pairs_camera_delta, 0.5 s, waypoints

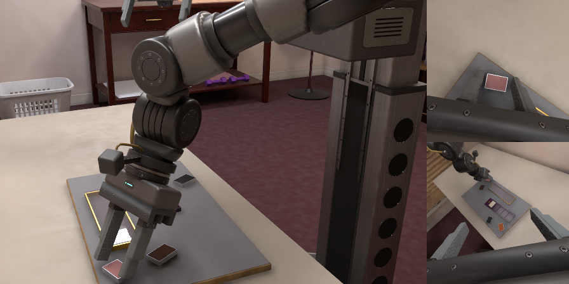R -121 -249 962, -12 87 -48, -98 -3 19, 110. L -134 162 653, -34 94 -1, -72 -25 65, 48. Camera 427, 1 -93 -37

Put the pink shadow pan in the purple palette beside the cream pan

R: position x=+0 y=+0 z=+0 | L: position x=+1 y=+3 z=+2 grip=-22
